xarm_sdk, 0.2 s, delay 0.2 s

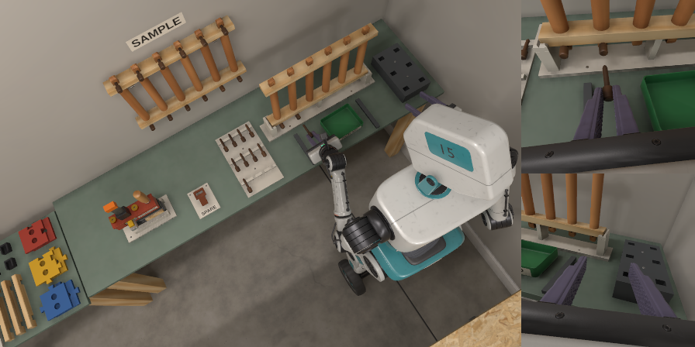R 421 -297 134, 95 17 -26, 17 -99 0, 70. L 530 122 76, 76 -6 -64, 1 -99 11, 16. Base. Camera -54 480 1631, 33 -6 -94, -48 -87 -12
right.set_servo_cartesian([421.2, -297.1, 134.1, -179.7, -74.8, 9.6])
right.set_gripper_position(462)
left.set_servo_cartesian([530.3, 122.0, 76.1, 170.6, -49.2, 7.8])
left.set_gripper_position(108)
base.move(0.0, 0.0, 0.0)

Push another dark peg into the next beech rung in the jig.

right.set_servo_cartesian([421.2, -297.0, 134.2, -179.7, -74.9, 9.7])
left.set_servo_cartesian([561.9, 46.8, 76.2, 166.0, -48.7, 11.1])
left.set_gripper_position(2)
